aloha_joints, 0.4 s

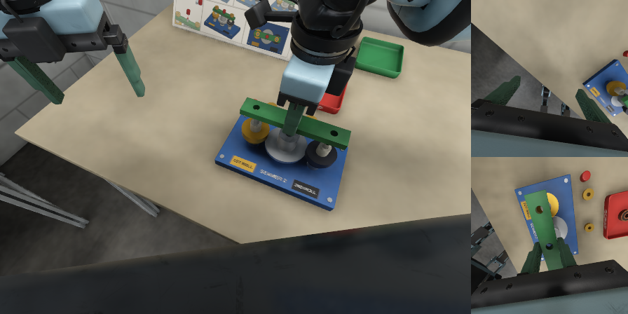R joints 134 37 -87 120 -76 95 25, 416 -132 139, 0 -1 -100, 85 -53 0, 32. L joints 139 39 -88 108 -73 98 -110, 469 164 185, 0 0 -100, 0 -100 0, 110. Torso joints 344. Camera 202 -9 407, 50 -6 -86, -13 -99 0
[2.434, 0.685, -1.542, 1.880, -1.267, 1.710, -1.921, 1.00, 2.341, 0.650, -1.523, 2.086, -1.325, 1.651, 0.437, 0.29, 0.344]

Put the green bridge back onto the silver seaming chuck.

[2.430, 0.686, -1.544, 1.882, -1.269, 1.708, -1.920, 1.00, 2.339, 0.659, -1.530, 2.069, -1.329, 1.651, 0.410, 0.18, 0.345]
